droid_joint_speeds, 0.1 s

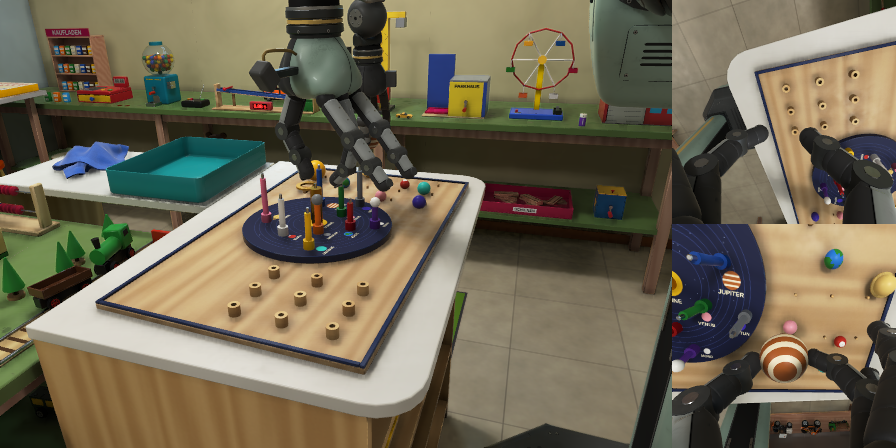R joints 108 28 -116 101 -72 12 -115, 527 -152 164, 0 -3 -100, 11 -99 3, 37, tips 0 -28 145, 23 78 144, 0 26 146, -23 78 144. L joints 140 67 -132 126 -83 17 -53, 407 360 252, 0 0 -100, 96 -28 0, 27, tips 0 23 145, 23 -103 129, 0 -22 146, -23 -103 129. Torso joints 761. Base. Camera 162 891 435, 36 -84 -40, -92 -38 -3

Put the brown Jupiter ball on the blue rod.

[0.11, -0.58, -0.11, -0.73, 0.06, 0.42, -0.14, 0.83, 0.000, 0.000, 0.000, 0.000, 0.000, 0.000, 0.000, 0.000, 0.000, 0.000, 0.000, 0.000, -0.01, 0.00, 0.00, 0.00, 0.01, 0.00, 0.01, 0.78, 0.000, 0.000, 0.000, 0.000, 0.000, 0.000, 0.000, 0.000, 0.000, 0.000, 0.000, 0.000, 0.002, 0.000, 0.000, 0.00]
